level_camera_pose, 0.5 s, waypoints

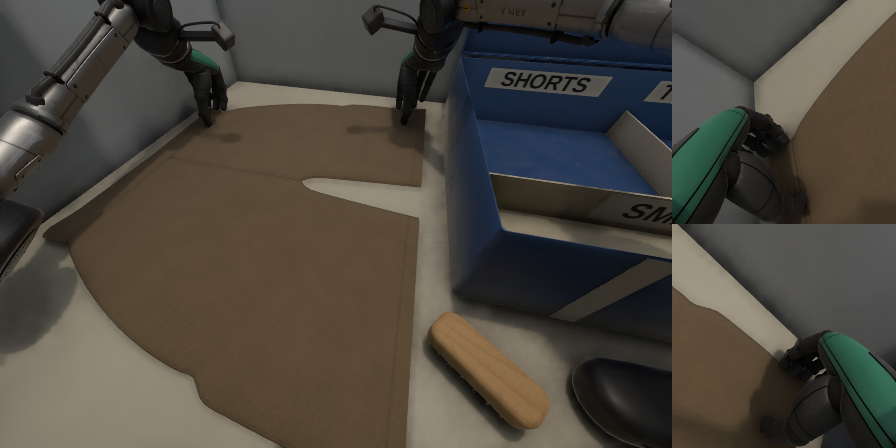R 147 250 545, -1 100 0, 10 0 100, 57, tips 15 10 124, 21 83 126, 4 82 125, -12 82 122, -28 83 109. L -263 248 536, -13 99 3, -6 2 -100, 57, tips 15 -10 124, 21 -83 126, 4 -82 125, -12 -82 122, -28 -83 109. Base. Head 0 22. Camera 265, 0 76 65, 100 0 0
R537562386499600500510500600057t500500500i500500500m500500500r500500500l500500500 L434562384487599503494502400057t500500500i500500500m500500500r500500500l500500500 B500500500 E500500

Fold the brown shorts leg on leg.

R537563385500600500510500600041t500508500i500490500m500491500r500490500l500489500 L434563382487599503494502400041t500492500i500509500m500509500r500510500l500512500
